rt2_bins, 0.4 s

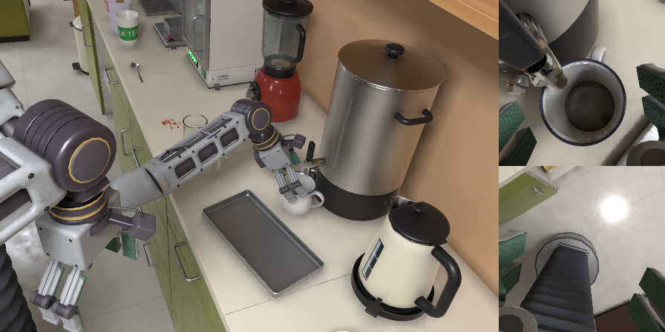R 508 13 343, 0 0 -100, 0 -100 0, 112. L 627 623 84, 51 23 -83, 42 -91 0, 112. Camera 797 -277 873, -24 73 -64, 93 37 8

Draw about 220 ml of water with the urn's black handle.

0 128 128 128 128 128 128 0 123 125 181 124 135 169 1
